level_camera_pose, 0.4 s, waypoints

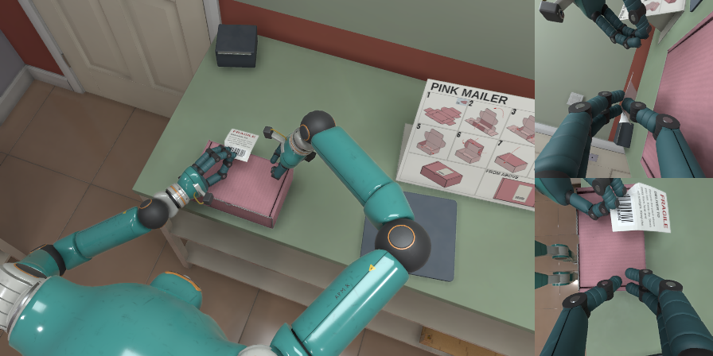R 1 1074 563, -36 93 13, 35 1 94, 4, tips 0 -11 145, 12 10 147, -12 10 146. L -119 1084 596, 75 -1 66, 19 96 -20, 0, tips 0 5 145, 12 -6 146, -12 -9 146. Base. Camera 1232, -2 90 44, 100 2 0
R500768391464593513535501594004t500500500i500500500m500500500 L470771399575499566519596480000t500500500i500500500m500500500 B500500500

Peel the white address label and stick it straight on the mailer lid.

Rt500501500i500499500 L475773383579495561523595478000t500496499i500504498m500504499
